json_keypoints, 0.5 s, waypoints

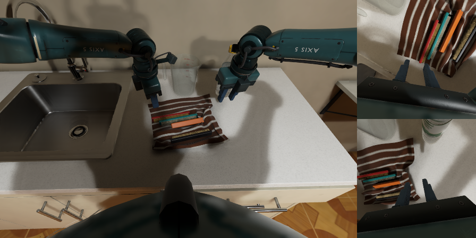R 554 -163 1020, 18 10 -98, 27 -96 -4, 32. L 552 87 1011, 17 -3 -98, -93 -34 -15, 37. Base. Head 0 48. Camera 108 0 1403, 67 0 -74, 0 -100 0
{"right": {"points": [532.7, -174.7, 1137.4, 547.3, -138.5, 1021.0, 561.1, -188.0, 1018.7]}, "left": {"points": [531.1, 91.0, 1129.5, 525.1, 77.3, 1007.1, 578.1, 96.6, 1015.7]}, "base": [0.0, 0.0, 0.000], "head": [0.002, 0.838]}

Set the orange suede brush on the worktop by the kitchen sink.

{"right": {"points": [536.6, -224.2, 1113.8, 534.4, -160.1, 1009.5, 548.0, -203.9, 993.6]}, "left": {"points": [510.8, 69.6, 1120.8, 508.1, 53.5, 998.9, 559.0, 69.5, 1007.7]}, "base": [0.2, 0.2, 0.000], "head": [0.002, 0.836]}
